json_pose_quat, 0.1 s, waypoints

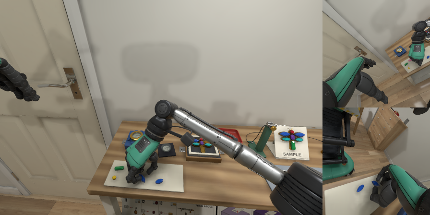R 453 85 15, 0 -1 -100, -66 75 -1, 9, tips 17 30 106, 18 64 108, 6 43 74, -10 40 66, -22 39 60. L 380 300 297, 0 0 -100, -100 0 0, 96, tips 15 12 123, 21 -106 124, 4 -106 125, -13 -107 122, -28 -104 102. Base. Camera 182 7 434, 85 7 -52, 7 -100 -1
{"right": {"position": [0.453, 0.085, 0.015], "rotation": [0.001, 0.352, -0.936, 0.003], "gripper": 0.009, "thumb": [0.017, 0.030, 0.106], "index": [0.018, 0.064, 0.108], "middle": [0.006, 0.043, 0.074], "ring": [-0.010, 0.040, 0.066], "little": [-0.022, 0.039, 0.060]}, "left": {"position": [0.380, 0.300, 0.297], "rotation": [0.000, 0.707, -0.707, 0.000], "gripper": 0.096, "thumb": [0.015, 0.012, 0.123], "index": [0.021, -0.106, 0.124], "middle": [0.004, -0.106, 0.125], "ring": [-0.013, -0.107, 0.122], "little": [-0.028, -0.104, 0.102]}, "base": [0.000, 0.000, 0.000]}

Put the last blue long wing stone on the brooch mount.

{"right": {"position": [0.453, 0.091, 0.006], "rotation": [-0.001, 0.353, -0.936, 0.004], "gripper": 0.008, "thumb": [0.017, 0.031, 0.106], "index": [0.017, 0.063, 0.108], "middle": [0.006, 0.043, 0.075], "ring": [-0.010, 0.040, 0.064], "little": [-0.021, 0.039, 0.060]}, "left": {"position": [0.381, 0.300, 0.297]}}
